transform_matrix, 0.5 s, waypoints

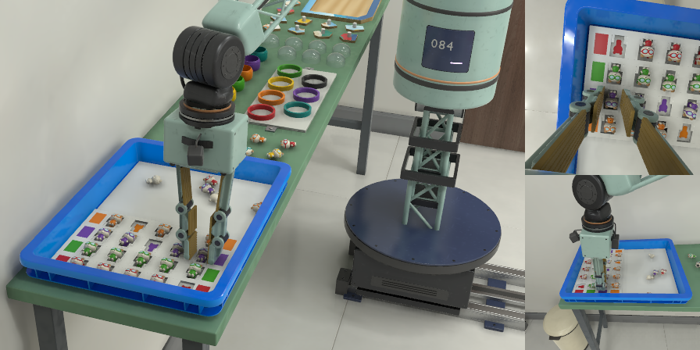R 1118 -327 40, 11 0 -99, -1 -100 0, 31. Camera 2162 66 847, -83 -23 -51, -28 96 3
matrix: 0.994 -0.014 0.108 1.118 -0.014 -1.000 -0.004 -0.327 0.108 0.002 -0.994 0.040; gripper: 0.031

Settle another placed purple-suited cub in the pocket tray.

matrix: 0.978 -0.151 0.141 1.114 -0.148 -0.988 -0.032 -0.386 0.144 0.011 -0.990 0.078
